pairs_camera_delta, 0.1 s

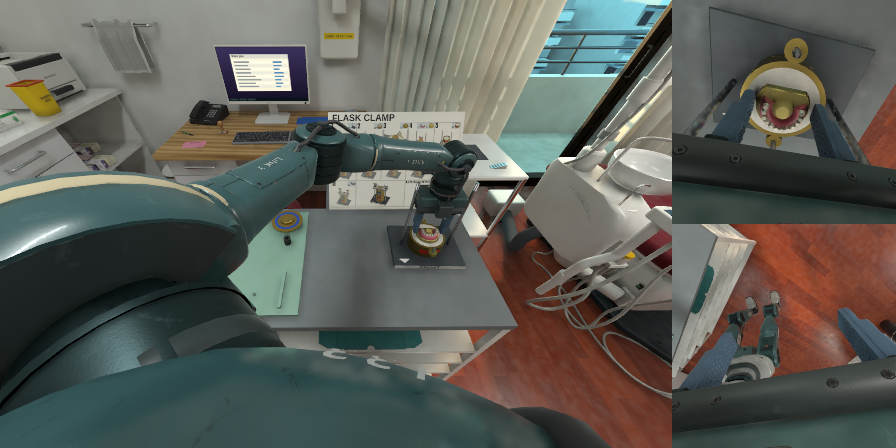R 455 68 26, 0 71 71, 74 47 -47, 110. L 251 12 652, 0 71 70, 100 2 -2, 61. Base. Head 42 45. Camera 543, 0 -71 -71

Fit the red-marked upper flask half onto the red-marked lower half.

R: position x=+0 y=+0 z=+0 | L: position x=+0 y=-7 z=-7 rotation rx=+0.0 ry=+0.0 rz=-0.7 | base forward=+0 left=+0 turn_left=+0.0
